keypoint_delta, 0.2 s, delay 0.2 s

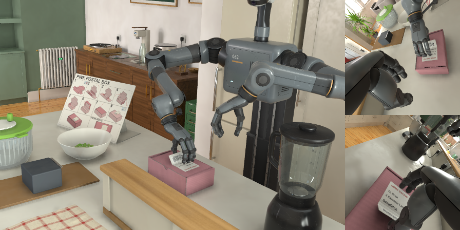R 65 623 1410, 6 99 -9, 64 -11 -76, 72, tips 17 -2 121, 27 87 125, 6 87 125, -16 87 121. L 207 453 1244, 8 100 -3, 96 -8 -26, 35, tips 17 -21 124, 26 -73 125, 6 -73 125, -15 -73 121. Base. Camera 1644, 1 31 95, 100 -4 0

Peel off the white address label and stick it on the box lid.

R513512485486491517480511524t498505501i500500500m500500500r500499500 L500501499504499499495500501t500500500i500499500m500500500r500500500 B500500500
